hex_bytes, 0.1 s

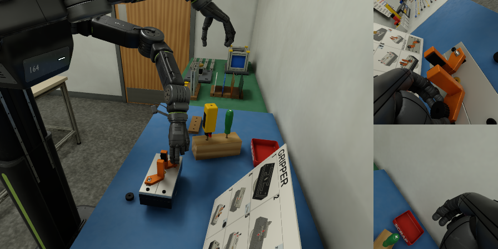R 97 129 726, 2 100 -1, 99 -1 13, 58, tips 12 4 105, 18 74 106, 3 75 106, -11 75 102, -23 77 91. L -28 459 556, 0 100 2, -8 -1 100, 21, tips 13 -25 104, 20 -58 105, 5 -59 105, -8 -34 49, -18 -33 45. Base. Camera 570, 1 51 86, 100 -3 0

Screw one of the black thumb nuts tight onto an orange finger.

80580480280080080046180080080080080080080080080080080080080080080080080080080680566EC2C7F683480D8007D780C8007E78018008008007FB7FF811800800800
